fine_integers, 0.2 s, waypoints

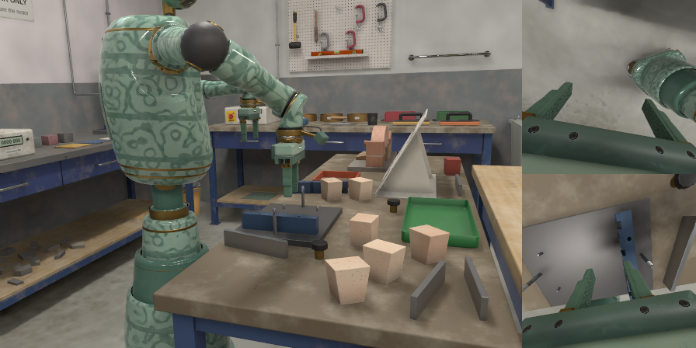R 315 -390 110, 0 -1 -100, -49 -87 1, 46. L 335 376 160, 0 -1 -100, -53 -85 0, 110. Base. Camera 53 -1455 368, 17 97 -19, 98 -18 -3
31455,-39007,11031,30298,-8016,-18,4589,33458,37616,15995,30173,-8561,72,11000,0,0,0

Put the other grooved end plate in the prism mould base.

33578,-34228,11228,30412,-7620,-94,4989,33512,37610,15993,30166,-8560,70,11000,16,5,0
